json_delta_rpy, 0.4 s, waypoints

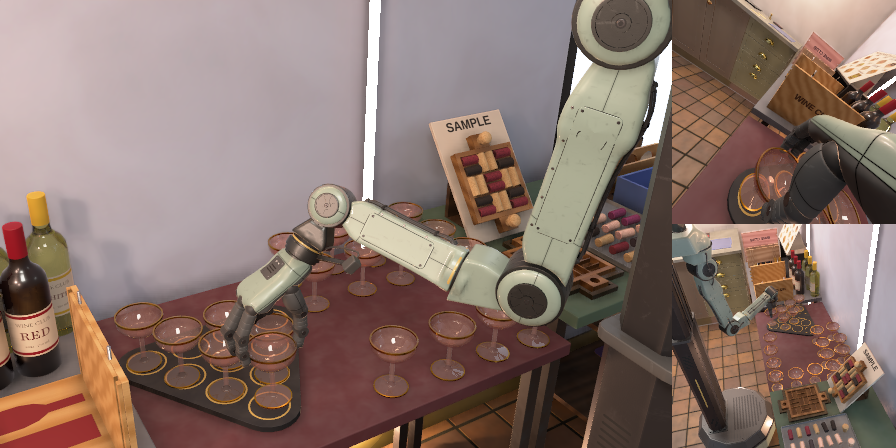R 398 346 886, 0 -1 -100, 9 100 -1, 77, tips 20 8 149, 31 105 150, 8 105 150, -13 52 67. Base. Camera -546 779 1638, 77 -45 -45, -50 -87 2

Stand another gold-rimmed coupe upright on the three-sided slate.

{"arm": {"position": {"x": 0.3, "y": -0.5, "z": -3.0}, "rotation": {"roll": 0.0, "pitch": -0.1, "yaw": 0.1}, "grip": 0.55, "thumb": {"thumb_x": 0.3, "thumb_y": 11.9, "thumb_z": -0.5}, "index": {"index_x": -0.3, "index_y": -5.9, "index_z": 0.1}, "middle": {"middle_x": -0.1, "middle_y": -7.1, "middle_z": -0.7}, "ring": {"ring_x": 0.0, "ring_y": 0.1, "ring_z": 0.0}}}
